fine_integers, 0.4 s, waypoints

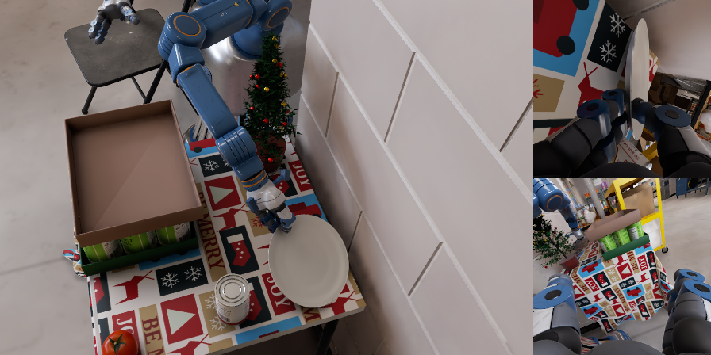R 400 -104 152, 34 92 -18, 83 -38 -40, 115, tips 0 -72 116, 15 70 117, -15 70 117. L 307 727 101, -20 61 -77, -24 73 64, 0, tips 0 18 114, 15 -2 117, -15 -1 116. Camera 677 1231 1081, -33 -52 -79, -86 50 3
39957,-10380,15199,-17378,-7394,-10730,11460,0,-7163,11576,1526,7044,11743,-1526,7044,11744,30705,72674,10104,4451,-28201,-10231,0,0,1833,11434,1535,-180,11654,-1525,-91,11603

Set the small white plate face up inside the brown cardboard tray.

39947,-10390,15191,-17372,-7397,-10734,11460,0,-7162,11576,1526,7043,11744,-1525,7043,11744,32032,73841,17154,3621,-27206,-12846,0,0,170,10471,1548,817,10953,-1505,769,10984
